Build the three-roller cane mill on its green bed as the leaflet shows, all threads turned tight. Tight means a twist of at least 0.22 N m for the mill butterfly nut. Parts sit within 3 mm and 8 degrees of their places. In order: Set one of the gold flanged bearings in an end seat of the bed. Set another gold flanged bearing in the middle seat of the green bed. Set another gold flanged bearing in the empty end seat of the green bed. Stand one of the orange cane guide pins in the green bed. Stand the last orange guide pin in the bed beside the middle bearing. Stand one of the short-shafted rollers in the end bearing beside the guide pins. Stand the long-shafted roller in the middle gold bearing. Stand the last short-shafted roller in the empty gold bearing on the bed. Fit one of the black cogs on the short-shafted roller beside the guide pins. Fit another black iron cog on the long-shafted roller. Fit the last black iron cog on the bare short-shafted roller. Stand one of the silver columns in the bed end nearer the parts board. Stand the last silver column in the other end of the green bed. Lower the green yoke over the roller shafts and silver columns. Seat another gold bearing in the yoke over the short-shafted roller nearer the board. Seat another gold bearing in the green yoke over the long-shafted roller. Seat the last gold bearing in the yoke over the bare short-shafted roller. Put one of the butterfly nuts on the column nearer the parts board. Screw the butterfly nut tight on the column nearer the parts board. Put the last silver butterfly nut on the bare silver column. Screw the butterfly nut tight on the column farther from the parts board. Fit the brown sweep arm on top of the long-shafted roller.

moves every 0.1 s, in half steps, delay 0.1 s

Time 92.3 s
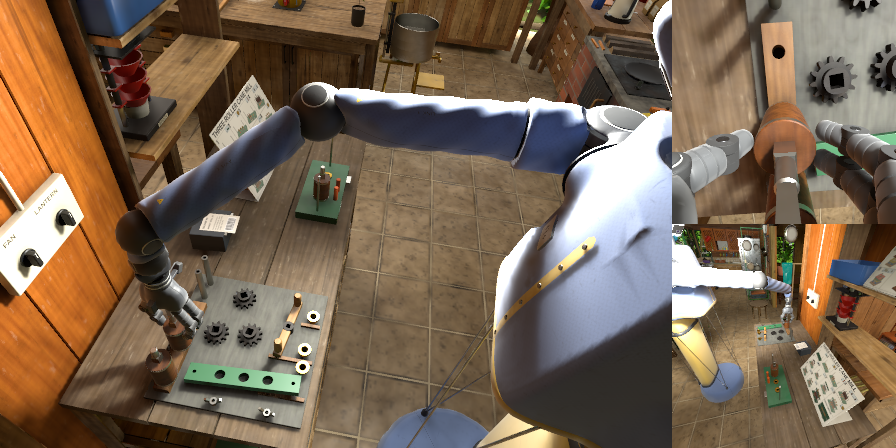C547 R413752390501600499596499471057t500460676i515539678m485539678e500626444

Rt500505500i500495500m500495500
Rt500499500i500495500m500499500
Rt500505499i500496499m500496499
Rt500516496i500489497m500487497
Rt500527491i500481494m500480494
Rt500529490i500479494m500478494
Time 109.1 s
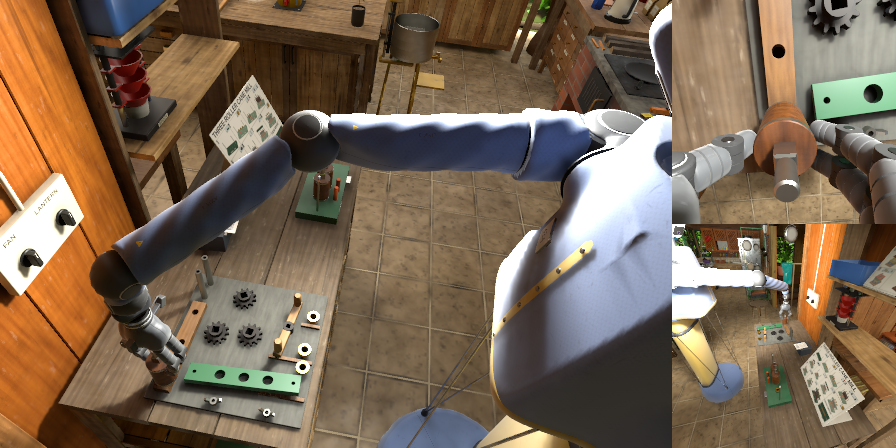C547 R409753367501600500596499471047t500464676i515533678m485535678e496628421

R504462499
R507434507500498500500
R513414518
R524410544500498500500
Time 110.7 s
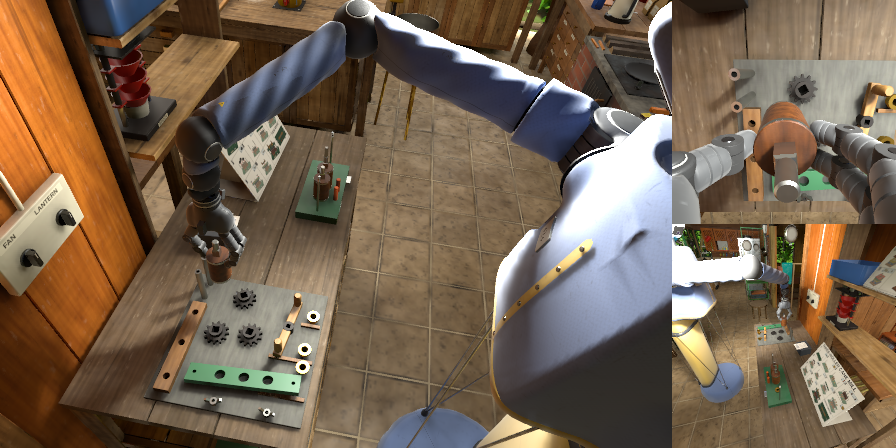C547 R439720426500600499598500479047t500464676i515533678m485535678e519600488

R550476595e556484568
R550476595500498500500e560482568
R551476593500496500500e561488565
R550476595e564488563
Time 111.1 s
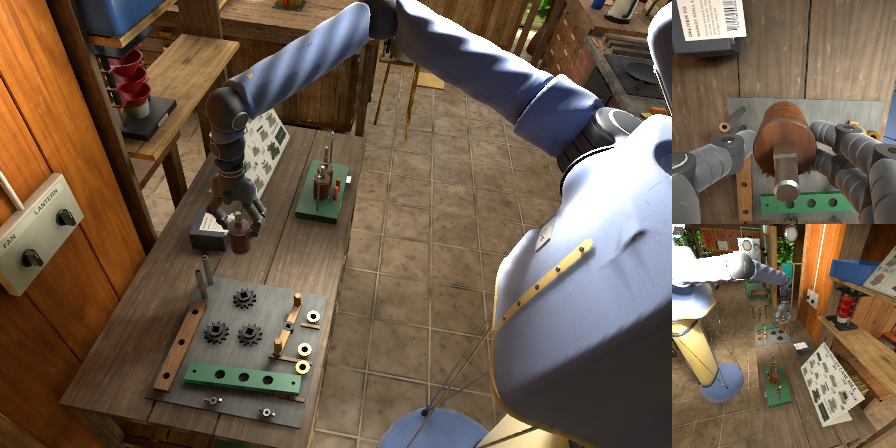C547 R451716450500600499598499481047t500464676i515533678m485535678e537596509

R548474596502498499500e563490558
R550476592502496499500e563492554
R550476592e567490553
R550476595499498498500e570490551
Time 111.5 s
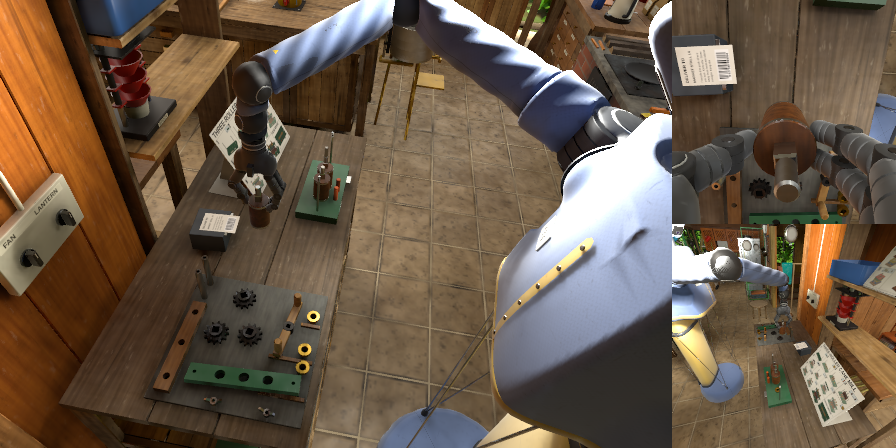C547 R461712469501600499599499484047t500464676i515533678m485535678e549593519

R550476595499496498500e571494548
R550476595e571496545
R550476595502498499500e568496540
R550476595502496499500e568498537
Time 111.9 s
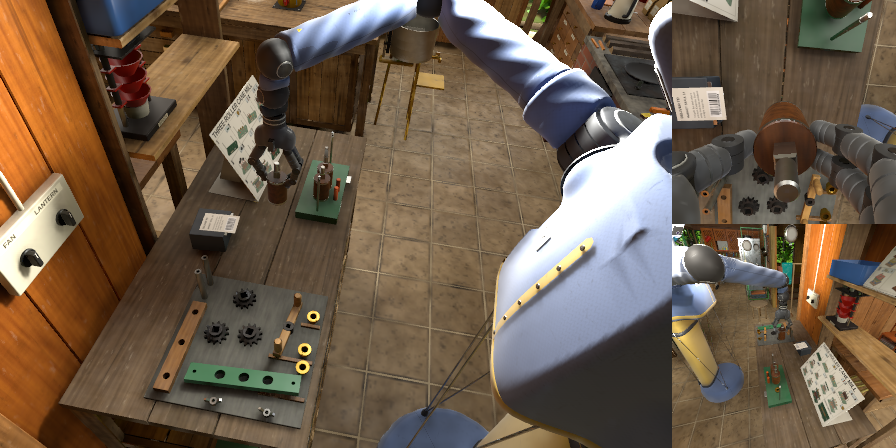C547 R472708490501600498599499486047t500464676i515533678m485535678e565591530

R550474595e569498535
R550476595500498500500e566500531
R549474593501498502500e564500528
R550476592503496500500e562500525
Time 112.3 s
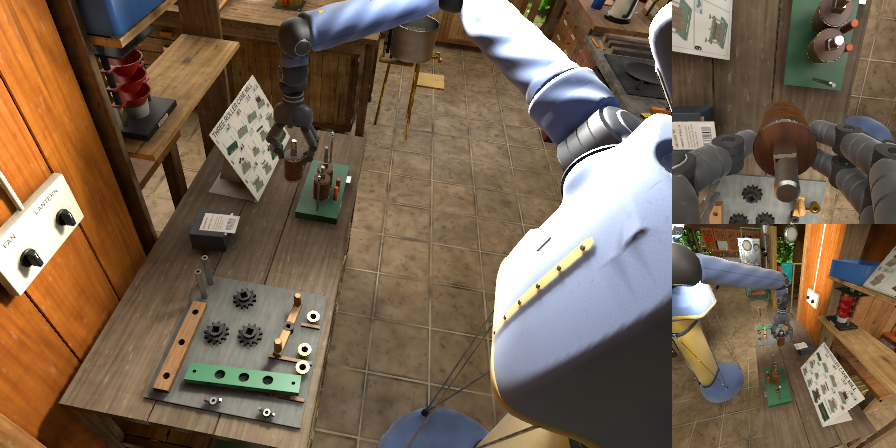C547 R484704514501600498599499488047t500464676i515533678m485535678e586590540

R550476595502496499500e559500522
R550476595e555504520
R550478595500498500500e554506518
R550480595500496500500e550508516
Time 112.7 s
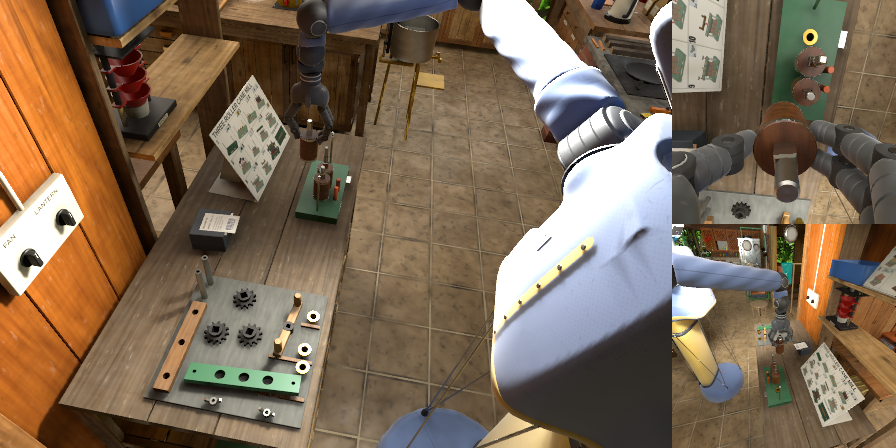C547 R494700536501600498600499491047t500464676i515533678m485535678e600590545

R551486596502496499500e546510514
R550496595503496500500e542510512
R548512591e534516510
R541538579503498500500e521526509
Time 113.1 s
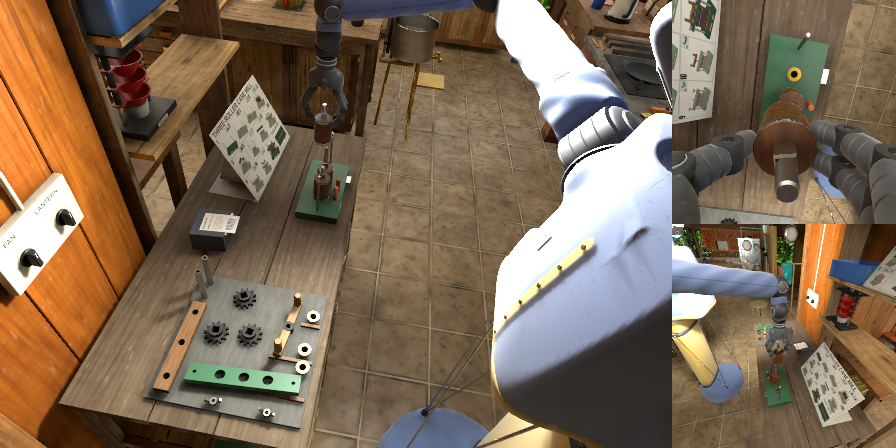C547 R504700555501600498600499493047t500464676i515533678m485535678e609592547

R535562563502498499500e510532507
R521584537502496499500e493536505
R509598513e482540503
R503602498e477544502
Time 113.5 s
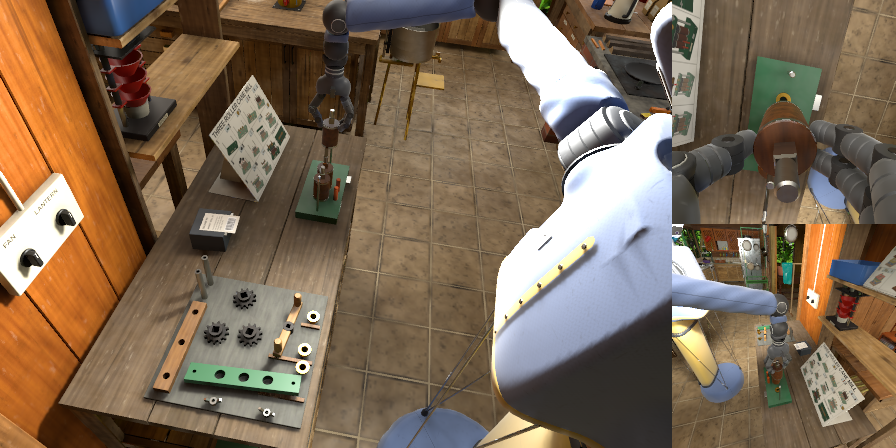C547 R510716567502600498600498496047t500464676i515533678m485535678e612598549

R501598494e476542500
R501580494
R501560494e483542500
R500540493e491538501
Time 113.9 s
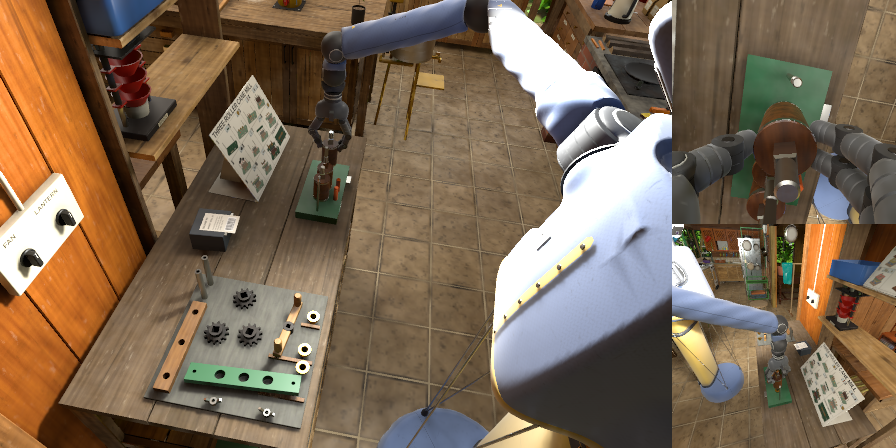C547 R510737567502600498600498496047t500464676i515533678m485535678e608606549

R503526493e497534502
R502508496e496522501
Re492508499
R500494497
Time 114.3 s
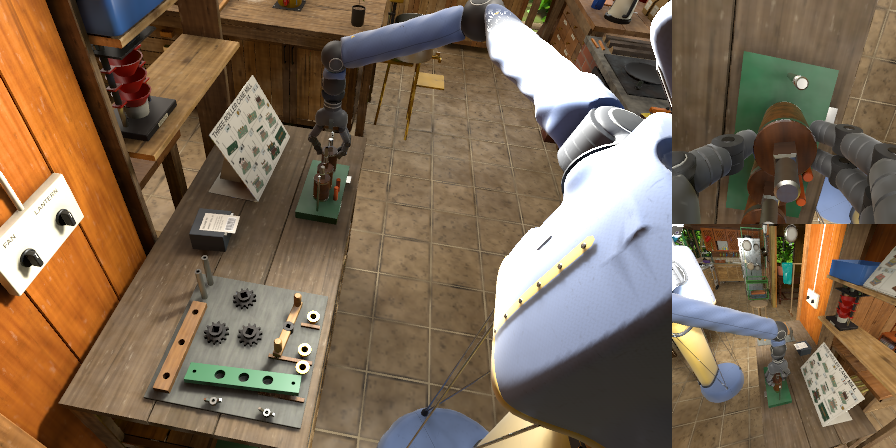C547 R510743567501600499600498496047t500464676i515533678m485535678e608612549

hold
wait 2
R499492496
R499490496
hold
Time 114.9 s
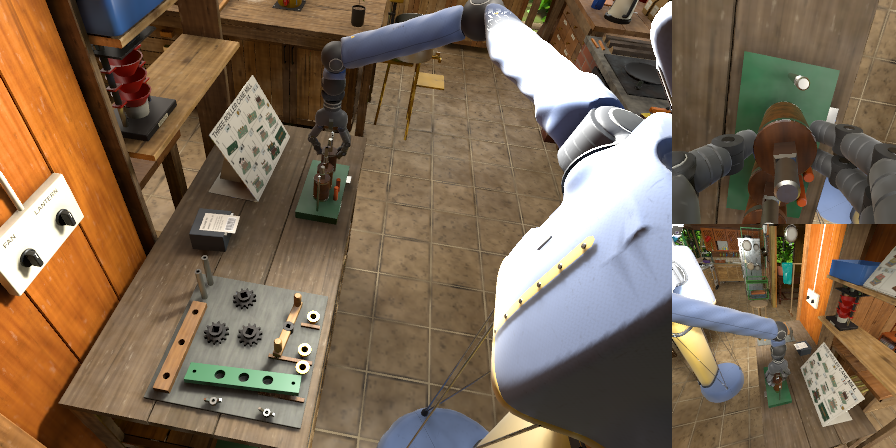C547 R510743567501600499600499496047t500464676i515533678m485535678e607611549

hold
hold
R501496494
R500500493502500499500
R500502493
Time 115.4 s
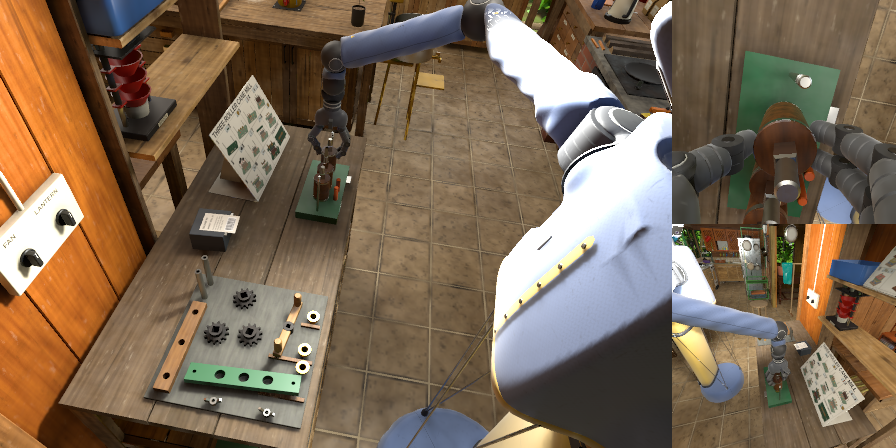C547 R510743567501600499600499496047t500464676i515533678m485535678e607612549

R499502496
R500504497
R503504498
R503504498
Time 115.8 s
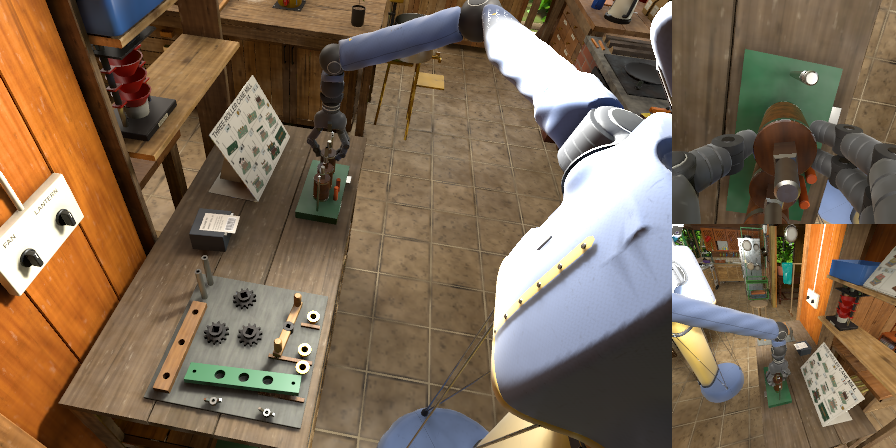C547 R509745566502600499600498496047t500464676i515533678m485535678e606612549

R502504496
R502504496
R500502497
R500502497
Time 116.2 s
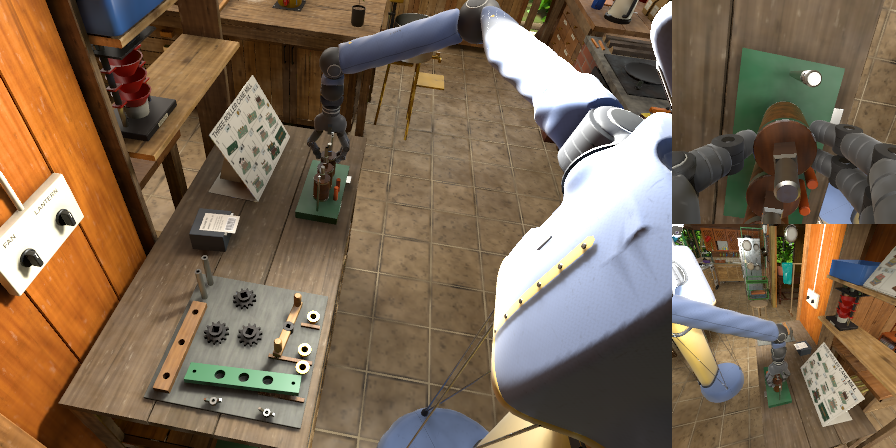C547 R509748566502600499600498496047t500464676i515533678m485535678e605614549

R502504496
hold
R503496498
hold
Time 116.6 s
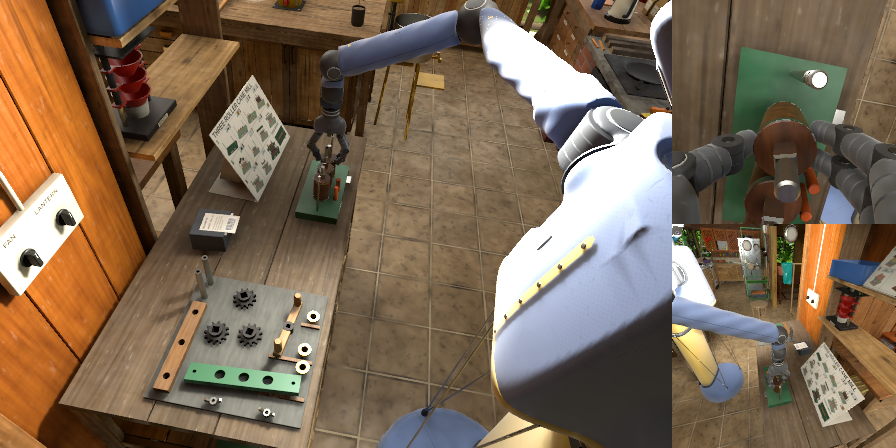C547 R509749566502600499600498496047t500464676i515533678m485535678e605614549

R502494496
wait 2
R500496497t500522494i500484496m500482496
Rt500507499i500494499m500494499
Rt500499500i500501500m500501500
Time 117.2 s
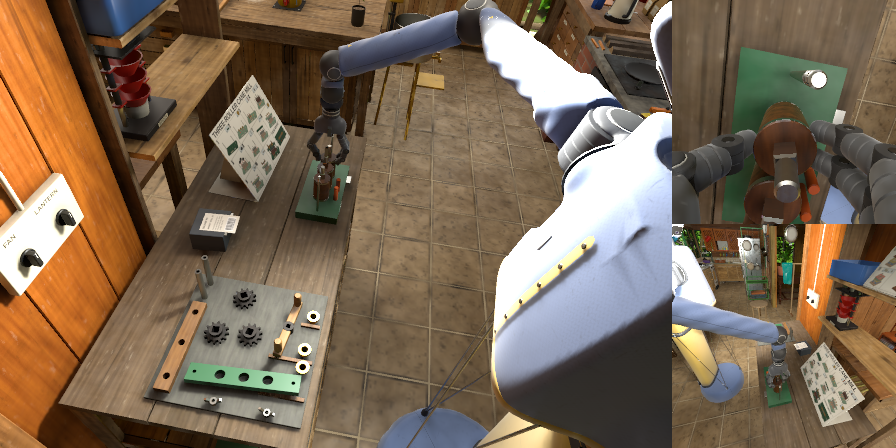C547 R509749566502600499600498496048t500464676i515533678m485535678e605614549

Rt500498500i500502500m500502500
Rt500497500i500503500m500503500
Rt500497500i500504500m500504500
Rt500494500i500507500m500506500
Rt500496500
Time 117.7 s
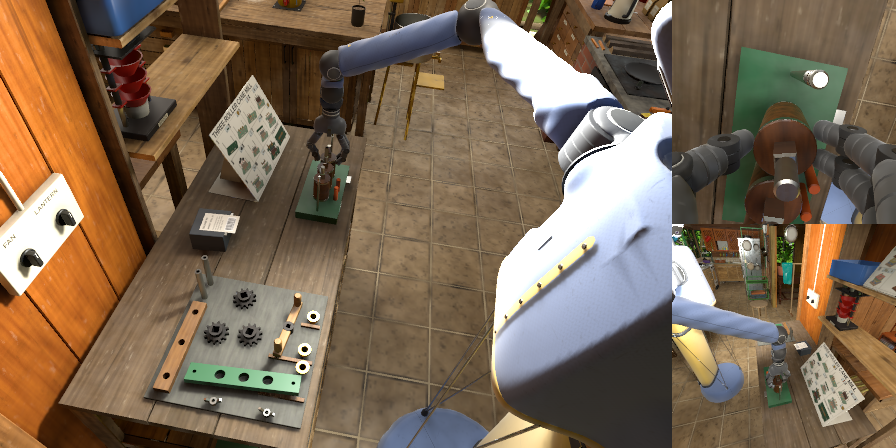C547 R509749566502600499600498496057t500459677i515538678m485539678e605614549

Rm500503500
Ri500501500
R502494496
R502480496
R501464492
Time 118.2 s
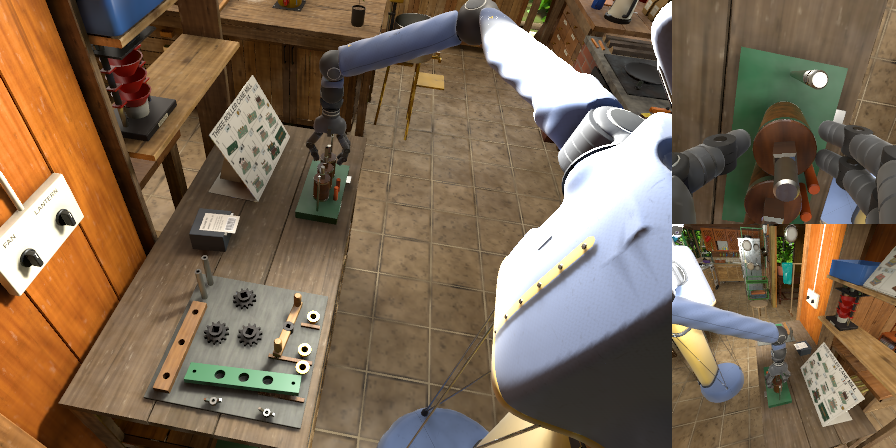C547 R509749566502600499600498496064t500456677i515542678m485543678e605614549

R498452470
R493450441
R489464412e488486496
R488484393e482492496
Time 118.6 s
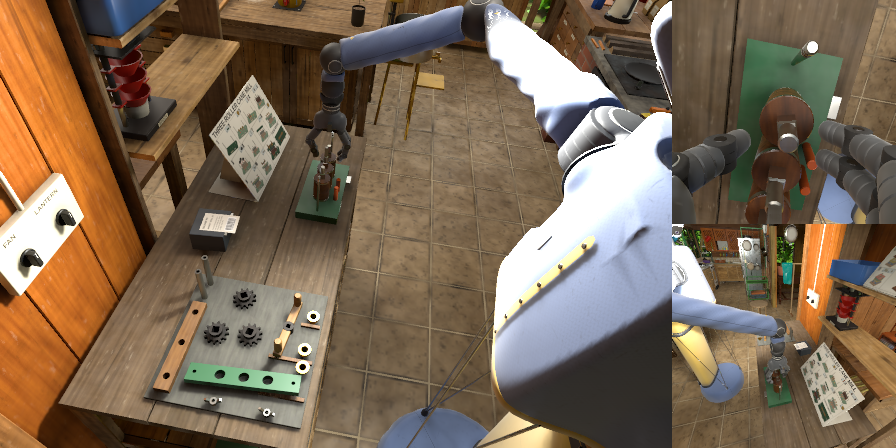C547 R509741560501600500600499496064t500456677i515542678m485543678e607611549

R486498387e474502494
R490506385t500504500i500496500m500495500e471506494
R491508387t500512500i500488500m500488500e464506491
R494510387t500512500i500488500m500488500e464508491
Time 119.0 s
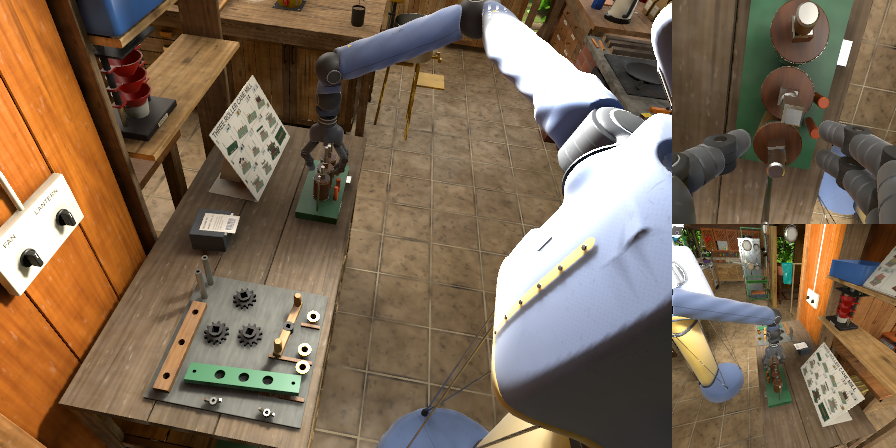C547 R506740537501600500600499496062t500457677i515542678m485542678e603610548

R491508387t500511500i500488500m500488500e458510488
R491508387t500507499i500495499m500494499e454512486
R489510388t500503500i500497500m500497500e447508484
R489510388t500506499i500495499m500494499
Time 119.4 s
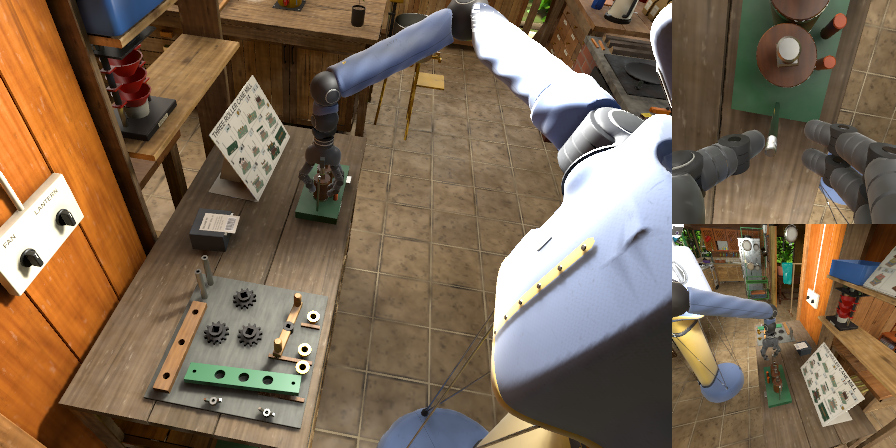C547 R503743513501600500600499496035t500471676i515528678m485528678e594611546

R486508387t500513496i500489497m500489497
R486512387t500502500i500498500m500498500
R480506389t500495501i500503501m500504501e428508468
R479508390
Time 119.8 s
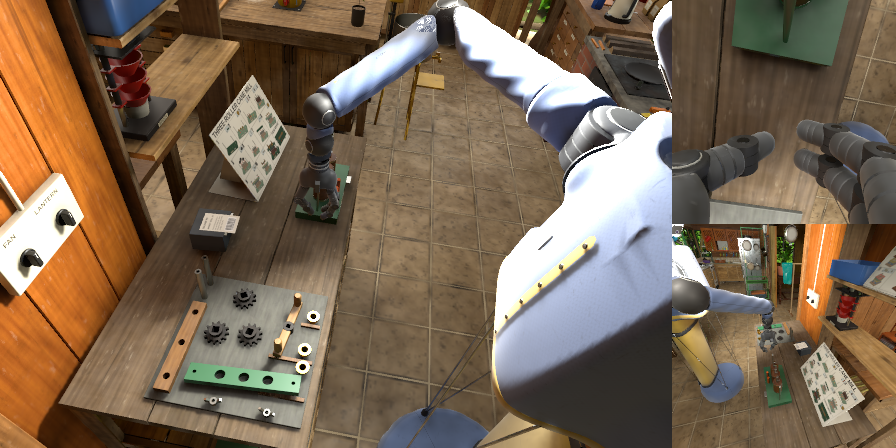C547 R500746489501600500600499496018t500480674i515521676m485521677e581613541

R474508391t500496501i500503501
R471510390
R468510393
R462510395e417512446
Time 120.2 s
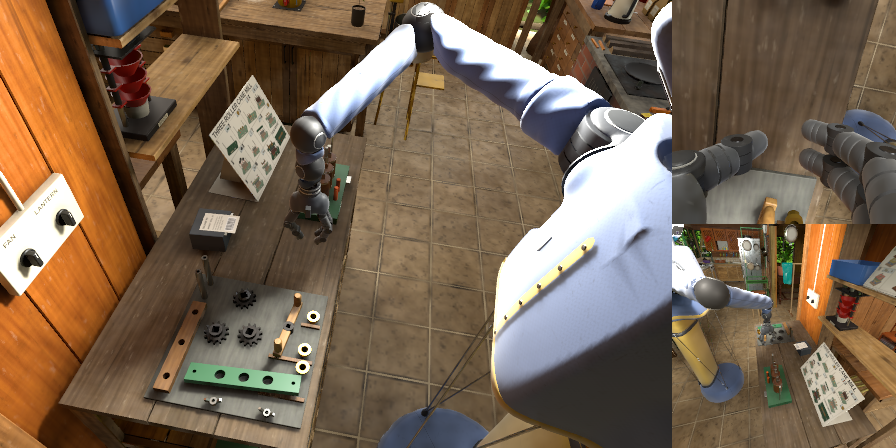C547 R494748465502600500600498496031t500472676i515526678m485526678e563616532

R457508398
R451508400500498500500
R446512403
R440510405
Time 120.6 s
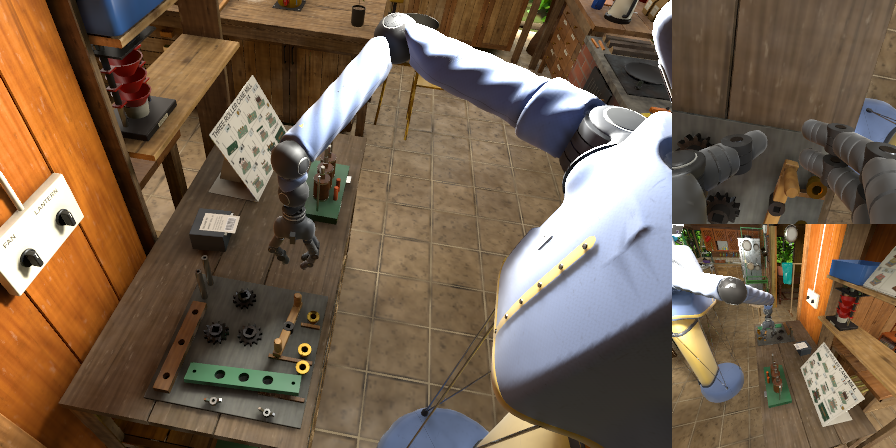C547 R483751440502600500600498497031t500472676i515526678m485526678e540620514

R435508411e427514424
R430508415
R423508419
R420508425
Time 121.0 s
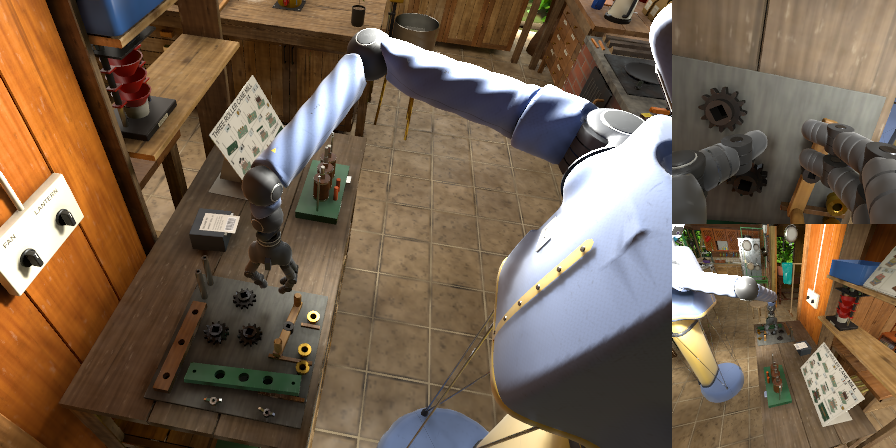C547 R470754424502600500600498497031t500472676i515526678m485526678e528622501

R416508430
R413508436
R411510443e449514411
R413512449
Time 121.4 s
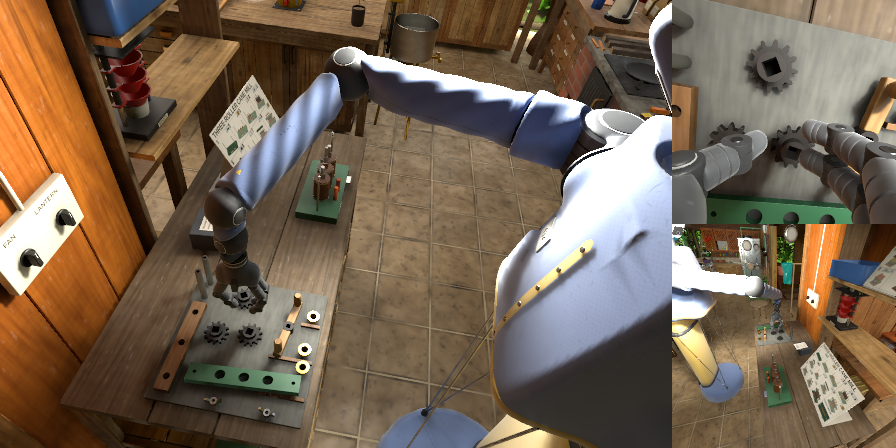C547 R451756409503600500600497497031t500472676i515526678m485526678e515626482

R431518461
R453524475
R475524489
R493522497
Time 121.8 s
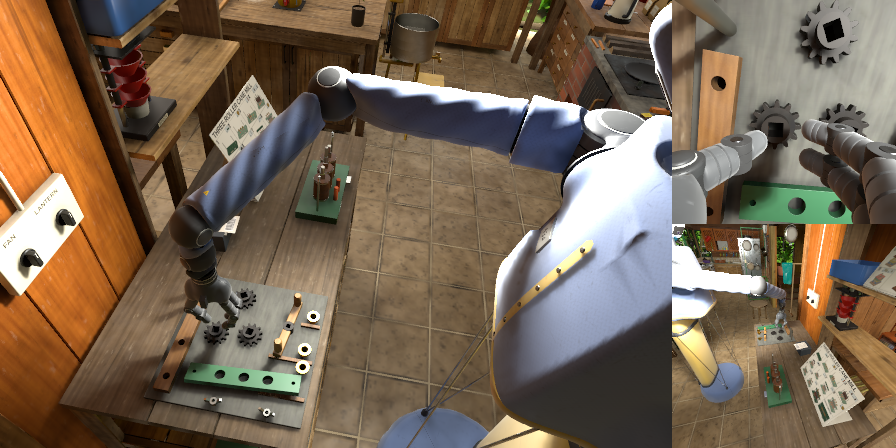C547 R435761400503600500600497497031t500472676i515526678m485526678e507630465

R503514500
hold
hold
hold
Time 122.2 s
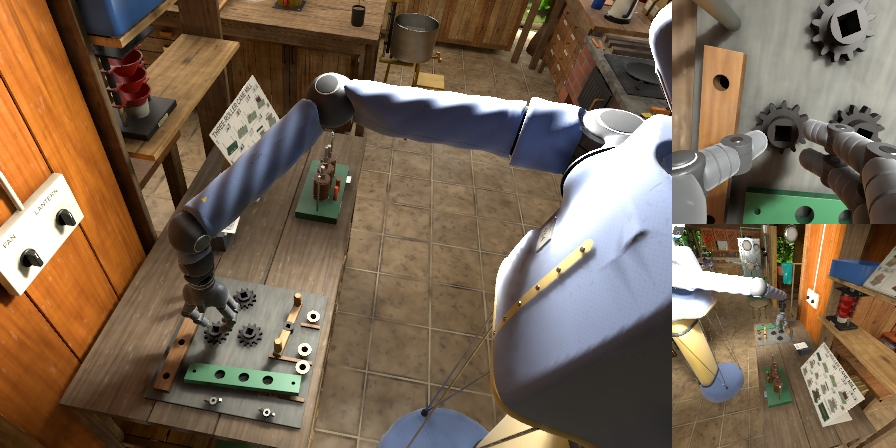C547 R434764400502600500600498497031t500472676i515526678m485526678e507632465

R500514497
R500530497500498500500
R500532497
R499524498
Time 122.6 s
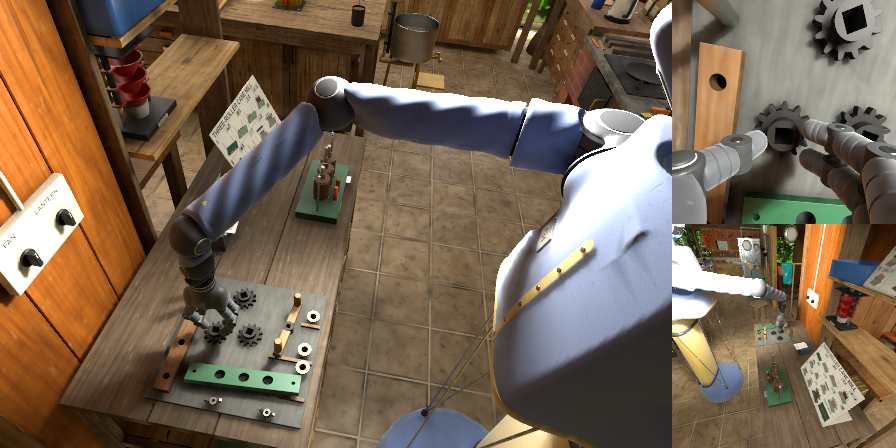C547 R434767400502600500600498497031t500472676i515526678m485526678e507634464

R503512498
R503502498
hold
Ri500496500m500496500
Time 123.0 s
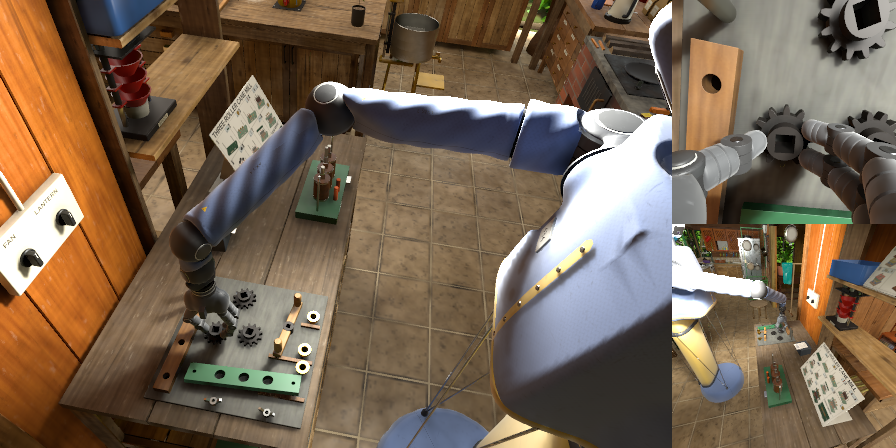C547 R434771400502600500600498498032t500472676i515526678m485526678e507636463

Ri500495500m500495500
Ri500495500m500495500
Ri500495500m500500499
Rt500506499i500496499m500496499
Rt500516495i500489496m500488496
Rt500520492i500486494m500484494
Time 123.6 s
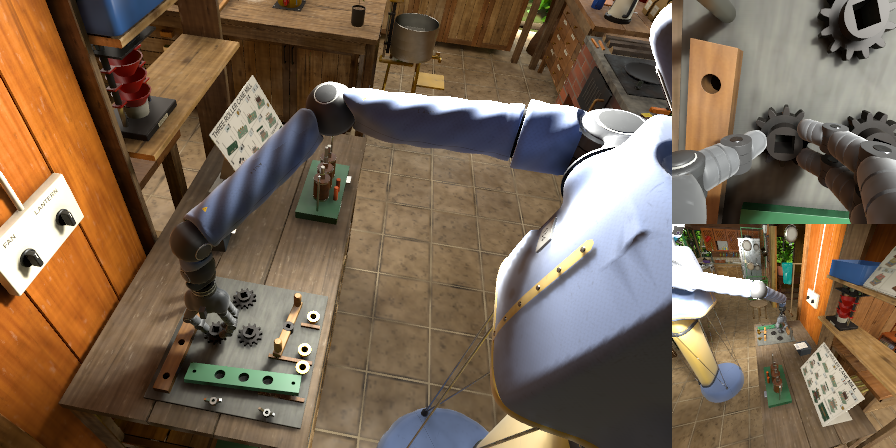C547 R434771400502600500600498498027t500473676i515522678m485523678e507636463

Rt500519493m500485495
Rt500519493i500485495m500484495
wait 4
R503498498
hold
hold
hold
R503484498
R504468502
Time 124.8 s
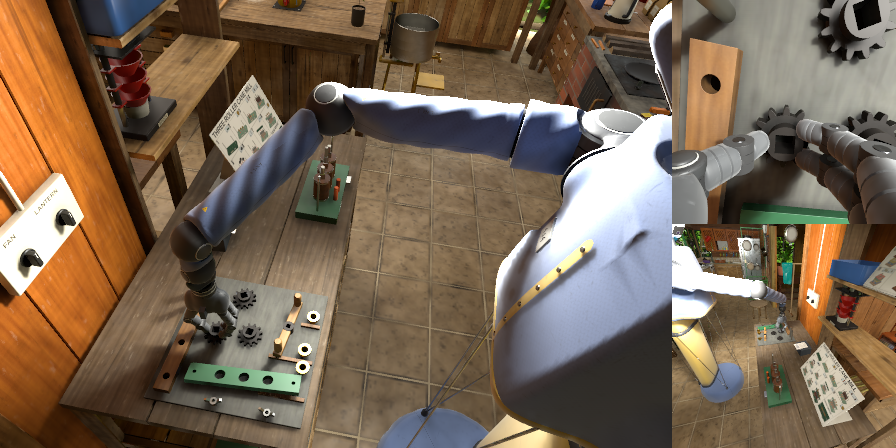C547 R434771400502600500600498498025t500474676i515521678m485522678e507636464

R515456524t500520493i500484494m500483494
R529452551t500523491i500482493m500481493
R539452573500498500500t500525490i500480492m500479492e528464571
R543456582t500526489i500479492m500478492e538464578
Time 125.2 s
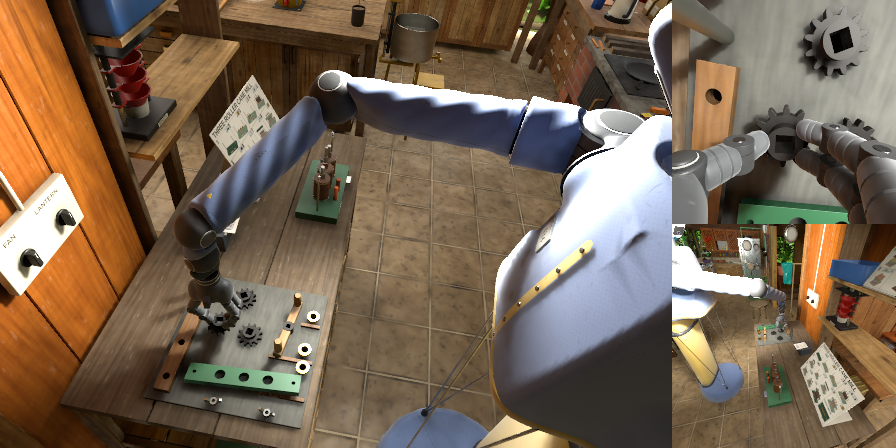C547 R437764406501600500600499498025t500475676i515521678m485522678e510631472

R547460587499498498500e542472580
R547462587499496498500e545472578
R547464587e549472576
R547460587
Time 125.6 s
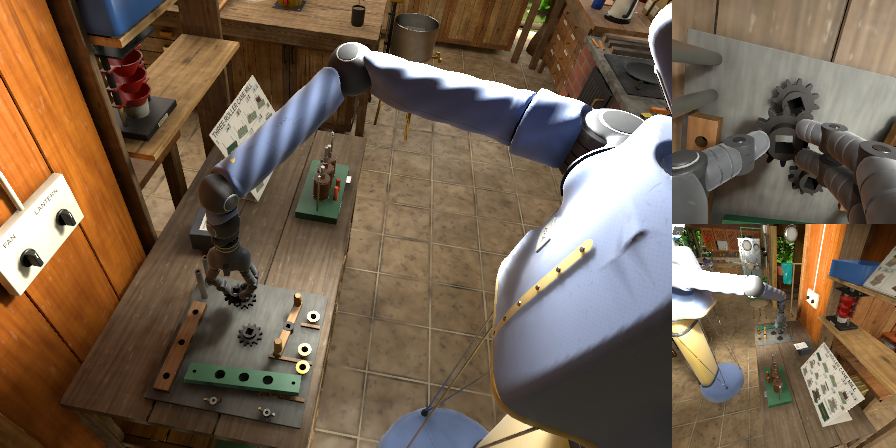C547 R447756424501600499600499500024t500475676i515520678m485522678e520623490

R550464587500498497500
R547460587
R546462585500498500500
R546462585500496500500e564474563
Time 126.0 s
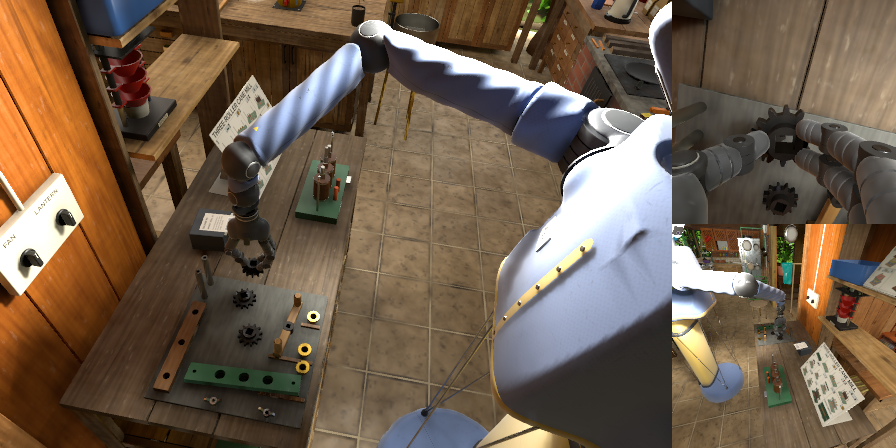C547 R457748444501600499600499501024t500475676i515520678m485522678e533616507

R546462585e563472558
R547462587e566472556
R547460587500498500500
R548464586
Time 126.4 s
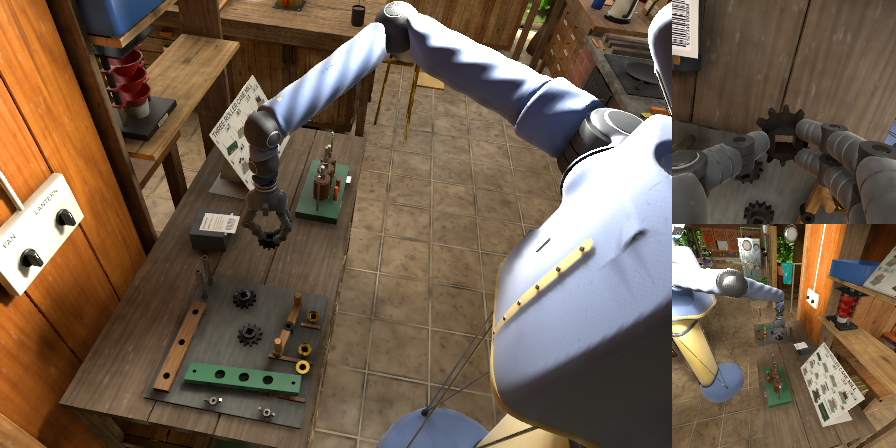C547 R467740464501600499600499503024t500475676i515520678m485522678e548610521

R546458585500498497500
R547462587500498497500
R546464585500498500500e570480541
R547462587500496500500
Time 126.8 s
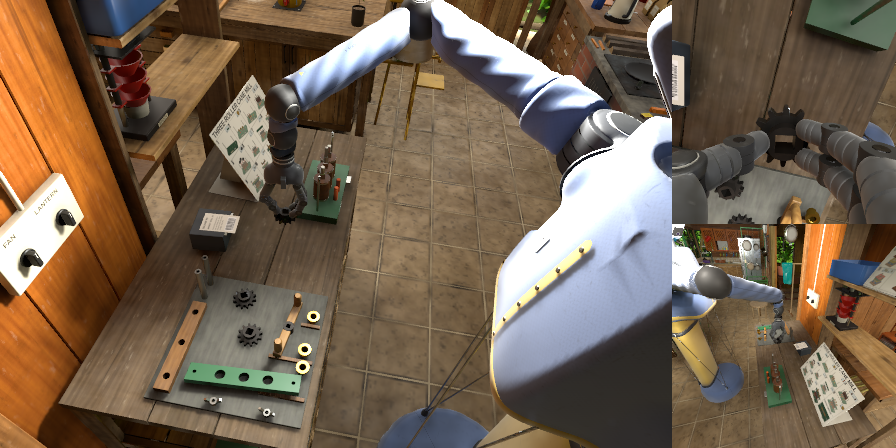C547 R478733483501600499600499505024t500475676i515520678m485522678e565606532

R547460584
R548464586
R546462585502498499500e568488527
R547462587e566488524
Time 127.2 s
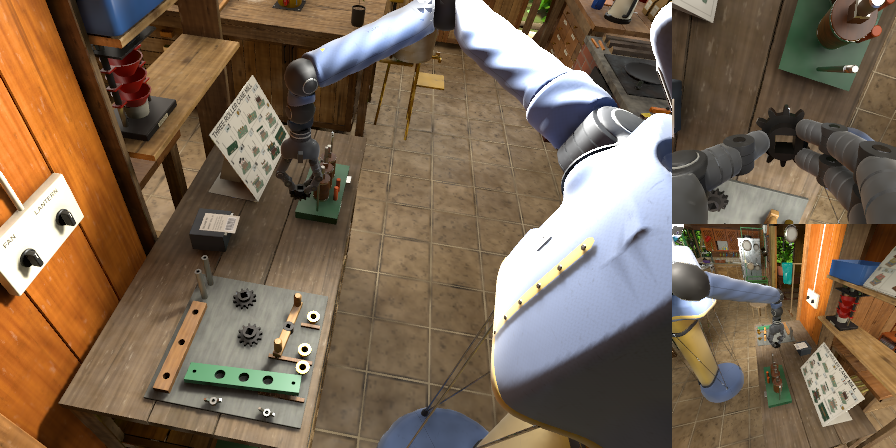C547 R488726503501600498600499507024t500475676i515520678m485522678e582602540

R547462587500498500500e571490524
R547468587500498500500e563496519
R546478585502496499500e559502517
R544490579e549508514
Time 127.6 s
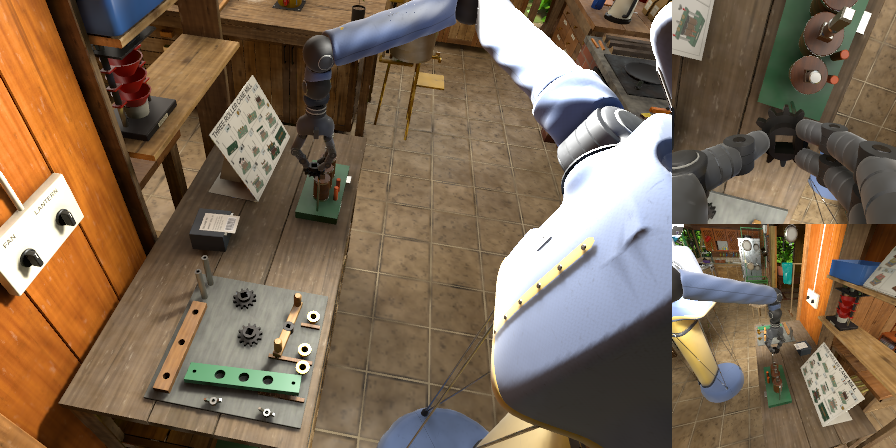C547 R499719525501600498600499509024t500475676i515520678m485522678e601599547

R532512556e531514510
R518530529e508516504
R507532510
R502522499
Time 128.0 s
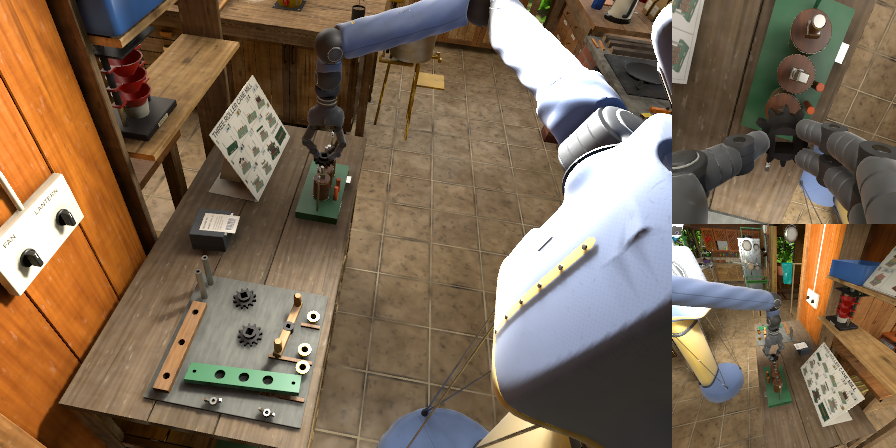C547 R505722535502600498599499510024t500475676i515520678m485522678e606601548

R502510496
hold
hold
hold
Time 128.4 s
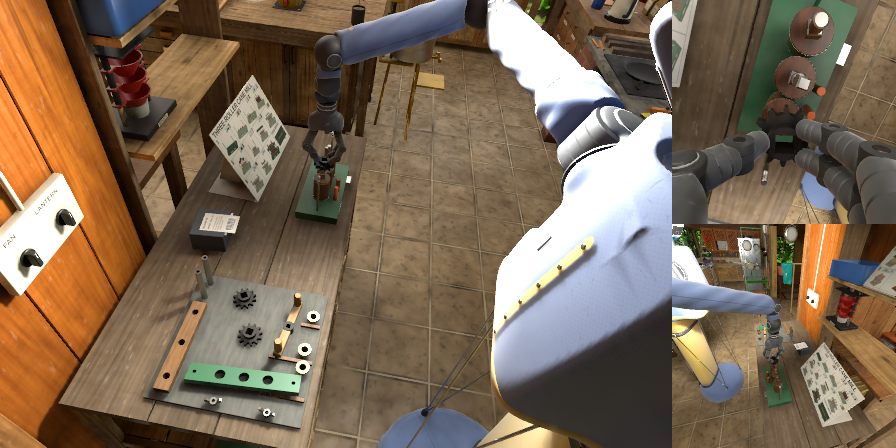C547 R505726536502600499599498510024t500475676i515520678m485522678e605603548

hold
hold
R499494496
R499494496
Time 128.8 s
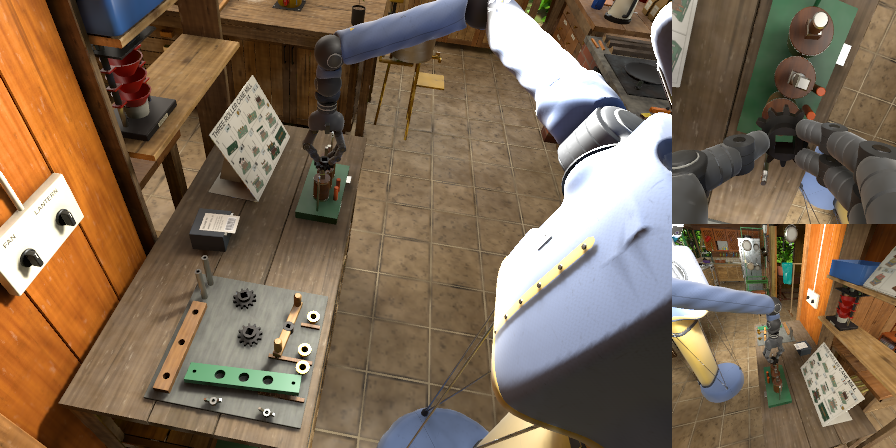C547 R505726536502600499600498510024t500475676i515520678m485522678e605603548

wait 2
R500496497
R499498498499500498500
R496502501
R497504500499500498500
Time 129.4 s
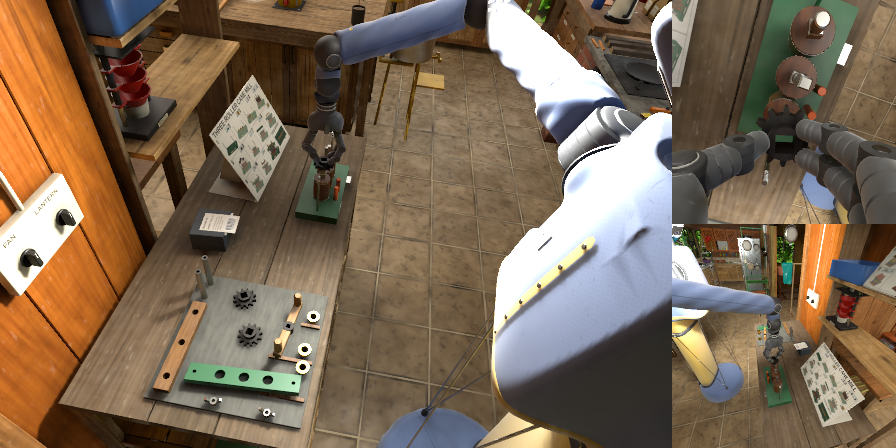C547 R504726536502600498599498510024t500475676i515520678m485522678e604603548

R499504498
R500504497
R502506496
R503506498
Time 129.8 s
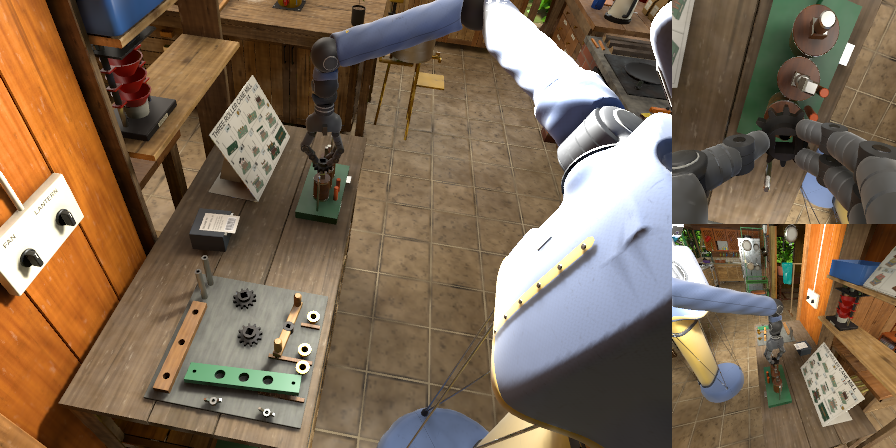C547 R504728536503600497599497510024t500475676i515520678m485522678e603604548

R503506498
R502506496
R502506496
R502506496
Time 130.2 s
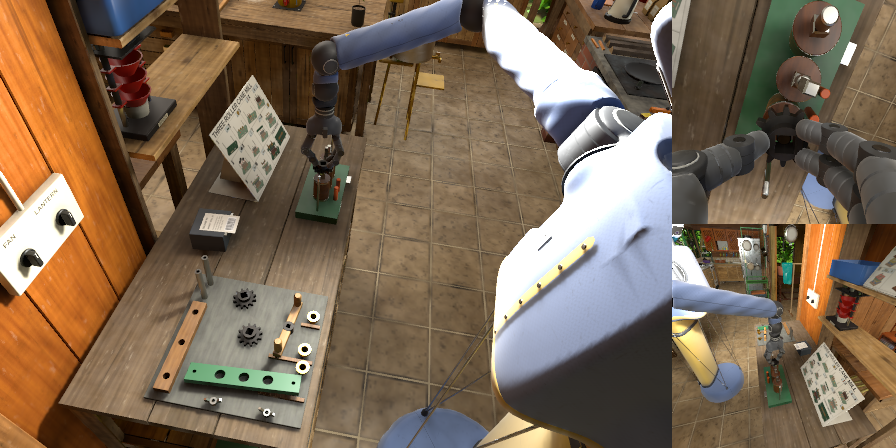C547 R504731536503600498599497510024t500475676i515520678m485522678e602605548

R500506497
R500504497
R500504497
R503506498
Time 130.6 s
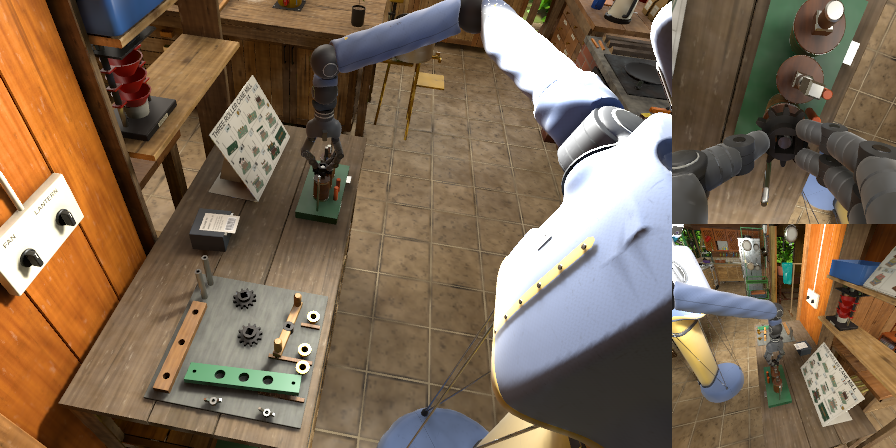C547 R504733536503600498599497510024t500475676i515520678m485522678e602606548

R503506498
R503506498
R500506497
R500506497
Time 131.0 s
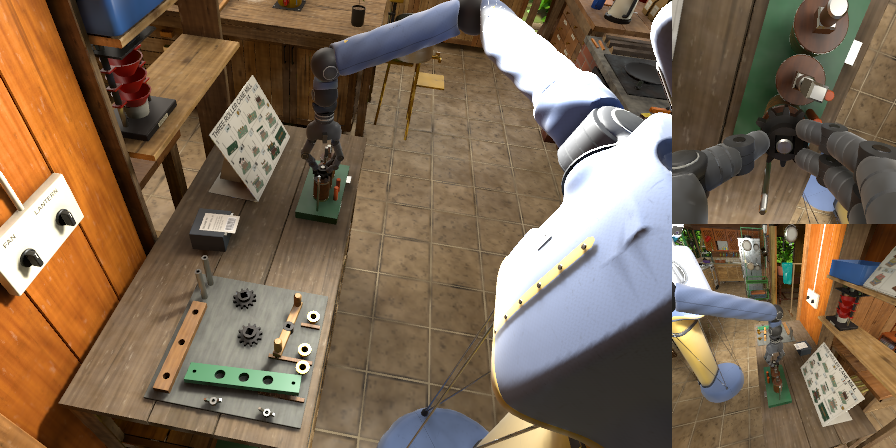C547 R504736536503600497599497510024t500475676i515520678m485522678e601607548

R502506496
R502504496
R502504496
R500506497e488502496
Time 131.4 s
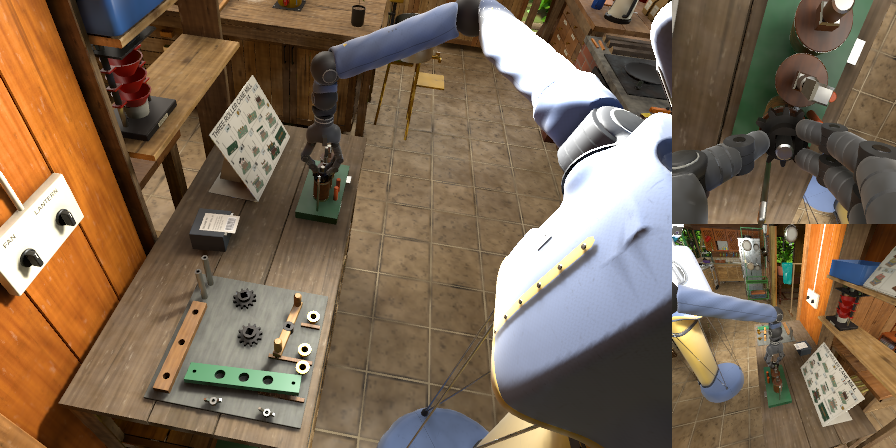C547 R504738536503600498599497510024t500475676i515520678m485522678e601608548

R502506499
hold
R502496496
hold
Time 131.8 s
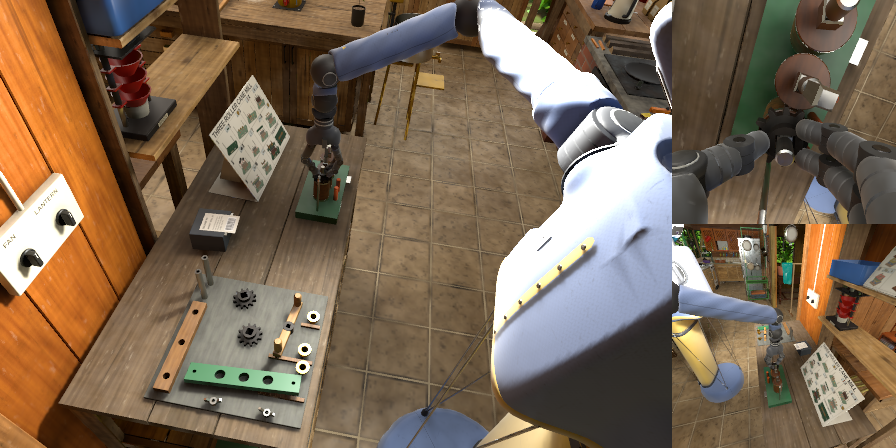C547 R504740536503600498599497510024t500475676i515520678m485522678e600608547

hold
hold
hold
R503494498
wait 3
R503496498t500514495i500489496m500489496
Rt500499500i500499500m500499500
